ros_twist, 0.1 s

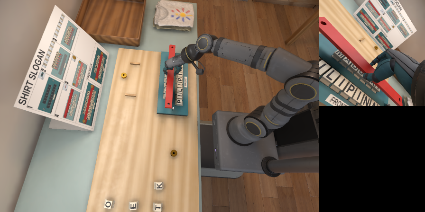R 434 -203 95, 0 0 -100, 100 0 0, 15, tips 13 20 104, 12 58 105, 5 37 57. Base. Camera 500 223 739, -4 -38 -93, -100 -7 7

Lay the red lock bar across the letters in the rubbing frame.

twist: {linear: {x: -0.039, y: -0.006, z: -0.030}, angular: {x: 0.00, y: 0.00, z: 0.00}}
gripper: {position: 0.000}
thumb: {thumb_x: 0.000, thumb_y: 0.000, thumb_z: 0.000}
index: {index_x: 0.000, index_y: 0.000, index_z: 0.000}
middle: {middle_x: 0.000, middle_y: 0.000, middle_z: 0.000}
cmd_vel: {linear: {x: 0.000, y: 0.000}, angular: {z: 0.00}}
